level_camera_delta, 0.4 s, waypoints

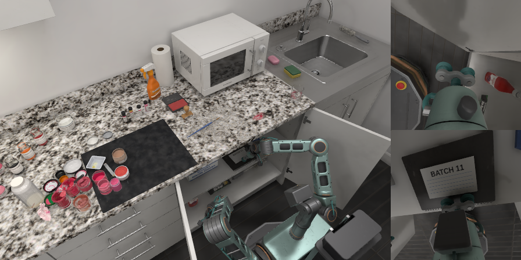R 257 1364 1039, -27 92 28, 82 6 57, 40. L -24 1466 640, -32 94 -10, -46 -6 88, 40. Camera 1921, -4 72 69, 100 5 0

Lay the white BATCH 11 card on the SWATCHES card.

R582465411512489505500 L500500500500500500500
